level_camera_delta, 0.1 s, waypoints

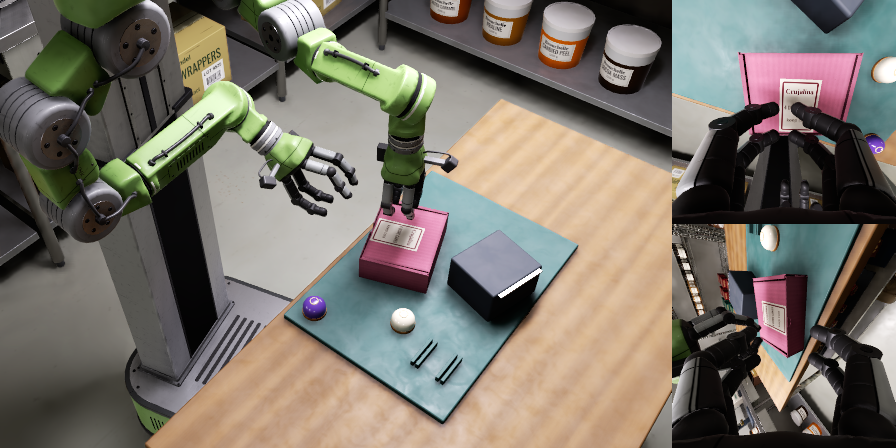R -5 984 983, 75 61 -25, -58 79 20, 59, tips 18 -38 147, 18 37 147, -18 38 147, -18 -38 147. L 118 993 964, 3 100 -1, -34 0 -94, 12, tips 19 15 146, 18 -13 145, -18 -13 145, -18 14 145. Base. Camera 1972, 0 73 68, 100 0 0

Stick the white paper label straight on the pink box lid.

R500500500500499499500t500500500i500500500m500499500r500500500 L488513494499500500506t500503501i500495501m500494501r500505501 B500500499
